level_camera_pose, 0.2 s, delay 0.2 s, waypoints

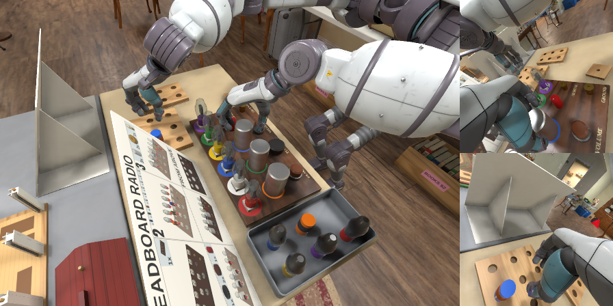R -241 452 522, 0 100 1, -89 0 47, 42, tips 21 27 153, 30 89 155, 6 89 155. L 45 453 473, 0 100 0, 97 0 -24, 63, tips 21 -16 153, 30 -100 154, 6 -100 154. Camera 562, 1 78 63, 100 -1 0
R440613381500600501411500547042t500500500i500500500m500500500 L511613368500600500597500476063t500500500i500500500m500500500

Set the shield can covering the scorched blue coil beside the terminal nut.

R440613380500600500411500546042 L511614368500600500597500477053t500494500i500505500m500505500
